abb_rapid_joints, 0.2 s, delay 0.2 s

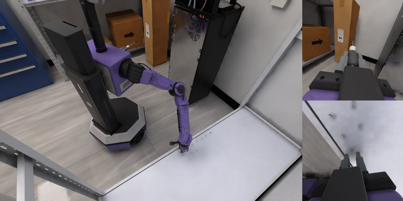R joints 55 41 -23 72 -85 53 70, 80 -626 185, 0 0 -100, -64 -77 0, 23. L joints 26 83 108 132 -75 73 -82, 488 300 559, 100 0 0, 0 -100 -5, 29. Torso joints 365. Base. Camera -403 -727 1312, 51 41 -76, 60 -80 -3
T_ROB_R: MoveAbsJ [54.7,41.1,-23.4,71.6,-85.4,52.9,69.5], vmax, fine, tool0;
T_ROB_R: g_MoveTo 22.9;
T_ROB_L: MoveAbsJ [25.8,83.3,108.1,132.2,-75.4,72.6,-81.7], vmax, fine, tool0;
T_ROB_L: g_MoveTo 29.3;
Set_torso [365.0];
Set_base [0.0,0.0,0.0];

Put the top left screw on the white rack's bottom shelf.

T_ROB_R: MoveAbsJ [77.1,38.1,-36.0,89.2,-94.3,62.6,67.5], vmax, fine, tool0;
T_ROB_L: MoveAbsJ [25.8,83.3,108.1,132.2,-75.5,72.7,-81.6], vmax, fine, tool0;
T_ROB_L: g_MoveTo 19.7;
